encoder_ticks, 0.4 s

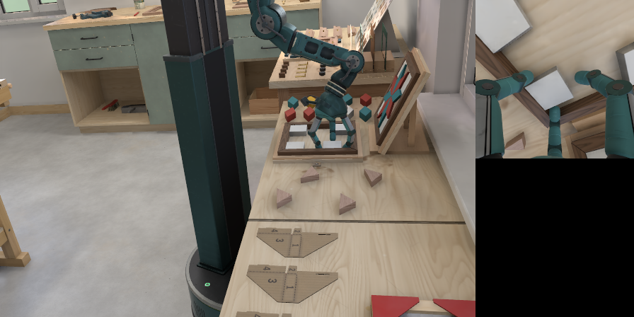R joints -16 4 65 -22 -101 -34, 314 30 32, 1 2 -100, 61 79 2, 69, tips 0 -44 152, 36 21 152, -37 22 152. Torso joints 836. Base. Camera 845 -1175 635, -54 73 -43, 83 55 -11
1862,2090,2787,1802,897,1660,69,0,-44,152,36,21,152,-37,22,152,836,0,0,2048

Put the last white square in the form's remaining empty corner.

1824,1982,2953,1831,949,1715,70,0,-43,152,37,22,152,-38,22,152,836,0,0,2048
